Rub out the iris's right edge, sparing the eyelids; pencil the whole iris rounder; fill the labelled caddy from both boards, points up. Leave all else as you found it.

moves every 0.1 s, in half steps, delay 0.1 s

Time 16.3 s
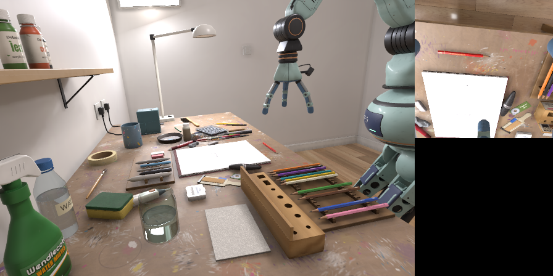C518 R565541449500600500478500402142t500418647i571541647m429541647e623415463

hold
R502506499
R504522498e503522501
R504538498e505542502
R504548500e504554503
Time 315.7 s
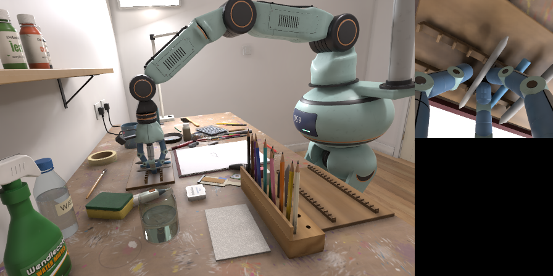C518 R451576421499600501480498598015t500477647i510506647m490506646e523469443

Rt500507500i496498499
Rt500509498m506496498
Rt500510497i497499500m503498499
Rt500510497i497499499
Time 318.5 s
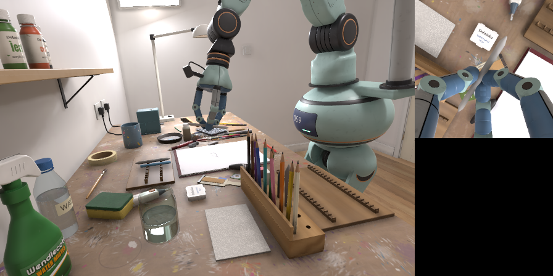C518 R500537396476593473477522595003t500486649i506503645m493503646e560411443

R589458450489496526500
R591468440488496533500
R591484424489500542500
R584504419491504548500
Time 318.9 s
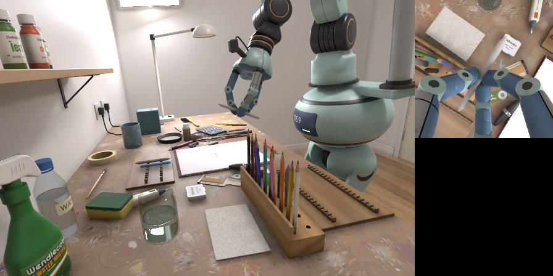C518 R519527384458583463469525592003t500486649i506502645m493503645e576402443

R574526413492508554500
R562546408495512559500
R552562406496514561500
R544572408496516561500
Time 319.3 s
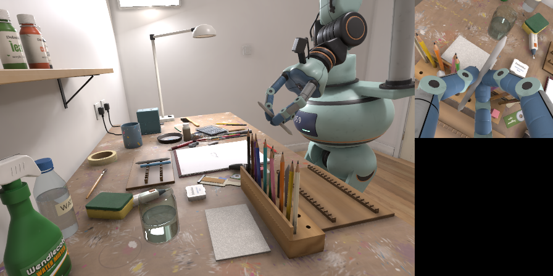C518 R534531366428559464467516593003t500485649i506502645m493502645e584413417

R540578409496518561500
R535578413498518560500
R523576424499514553500
R506568438497510540500
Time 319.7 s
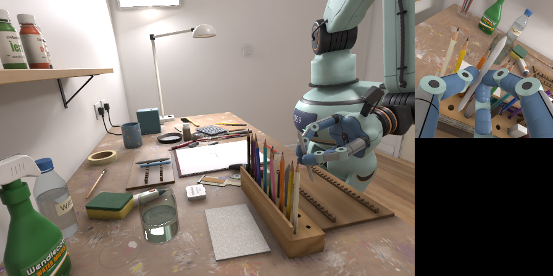C518 R543545346405520475475504597002t500485649i506502645m493502645e597450385

R488552461497506524500
R477532483
R481514494
hold
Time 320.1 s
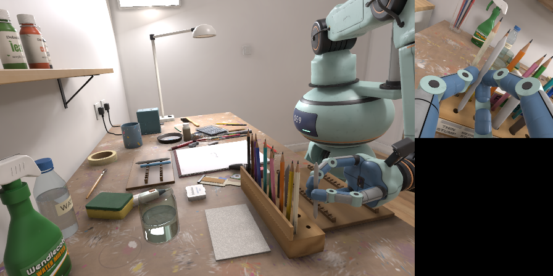C518 R542556337402500481481500598002t500485649i506502645m493502645e599474378

R499502498
hold
hold
hold
R500502500499500503500
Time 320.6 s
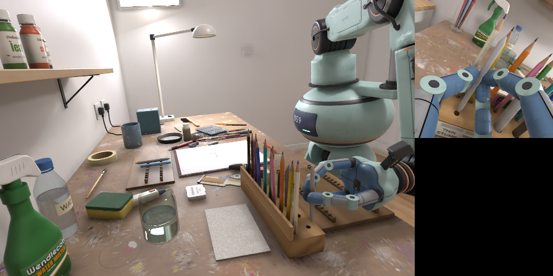C518 R541556337402501480480501598002t500485649i506502645m493502645e598474378

R502506499499500507500
R503510501498500510500
R503512501499500512500
R500510500500500509500
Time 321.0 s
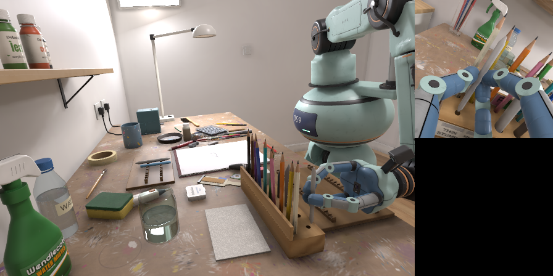C518 R541557337402496480480500598002t500485649i506502645m493502645e599478378

R496508500
R494506501
R496506500
R496506500
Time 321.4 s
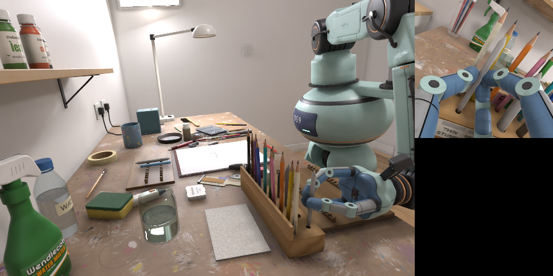C518 R540559337402492480480499598002t500485649i506502645m493502645e598482378

R498506501
R500506500
R500508500
R500510500
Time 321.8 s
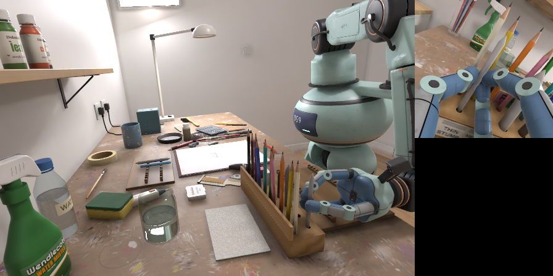C518 R540560337402492480480500598002t500485649i506502645m493502645e598483378

R500510500
R500508500
R500508500
R500508500
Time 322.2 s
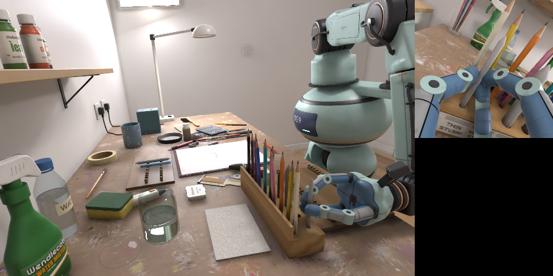C518 R540562337402492480480499598002t500485649i506502645m493502645e598485378

R500508500
R500508500
hold
R500500500i496494497m503496498
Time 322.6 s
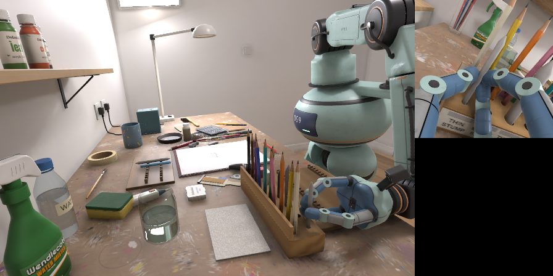C518 R540564337402492480480500598002t500485649i506502645m494502645e598487378

Rm502496498
hold
hold
hold
hold
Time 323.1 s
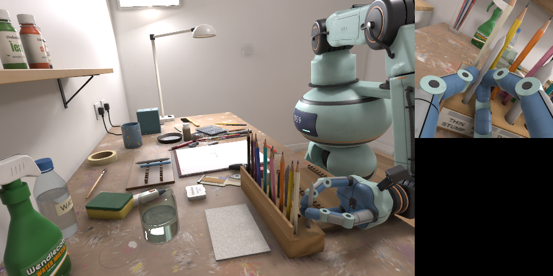C518 R540564337402493480480499598003t500485649i506502645m493502645e598487378

R501500502t500496499i504502500m496502500
Rt500495499
Rt500495499i504502500m496502500
Rt500495499i503502500m496502500
Rt500494500i500501500m494503501
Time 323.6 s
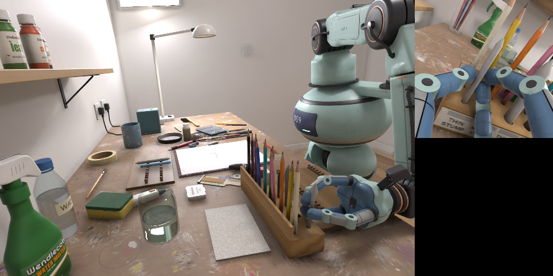C518 R540564337402493480480500598009t500481648i509504645m493503644e598487378

Rt500496501m492503503
R498502501t500499501i499499500
hold
Rm493502503
Rm493501503
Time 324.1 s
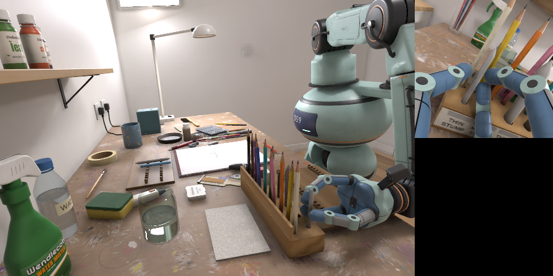C518 R540563337402493480480500598013t500476648i509504645m491504645e598486378

hold
Rm493500503
R500502500
R513502502m493501503
R528500510500500500500m493501502
R539496527502498490500m496501501
R538490546505496475500t500501500i500501501m502501500
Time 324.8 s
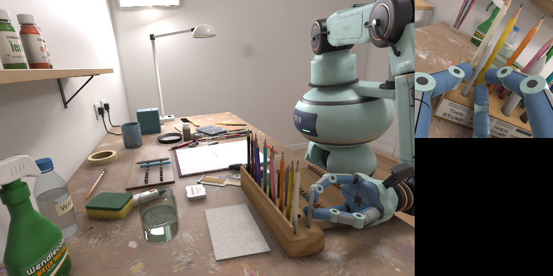C518 R544564339402494480480499598017t500476648i509504645m485504648e600486378

R514488574510496454500t500503499m505501499
R489490599514494436500t500503499i500501501
R477492614515494426500t500503499i500501501
R474492621516494424500t500502499
